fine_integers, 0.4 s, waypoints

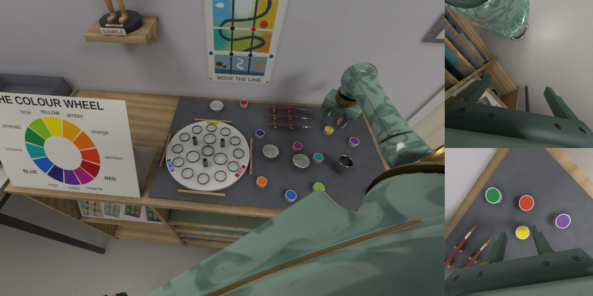R 340 -630 878, 5 -16 -99, -95 -32 0, 50. L 223 275 705, 10 -2 -99, -16 99 -4, 110. Base. Head -30 55. Camera 108 -36 1427, 50 -29 -82, -50 -87 0
33980,-63008,87821,24660,-17655,2096,5016,22295,27519,70544,-2497,30333,-426,11000,0,0,0,-5250,9611

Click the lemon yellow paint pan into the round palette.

33305,-62775,87057,24727,-17714,2086,5016,22294,27526,70542,-2496,30332,-426,11000,16,18,3,-5232,9609
